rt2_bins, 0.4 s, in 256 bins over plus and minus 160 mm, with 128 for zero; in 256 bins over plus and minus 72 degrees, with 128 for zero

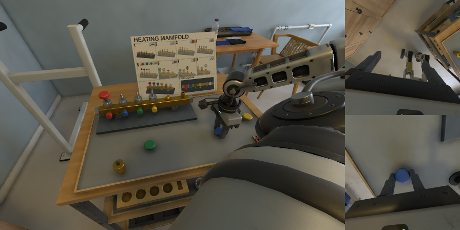R 220 -457 830, 0 0 -100, 82 -57 0, 39. L 364 275 1073, 0 0 -100, 0 -100 0, 110. Base. Head -47 43. Camera 97 -60 1269, 50 -53 -69, -73 -69 0

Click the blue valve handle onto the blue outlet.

0 138 134 140 128 128 128 184 128 128 128 128 128 128 0 128 128 128 128 128
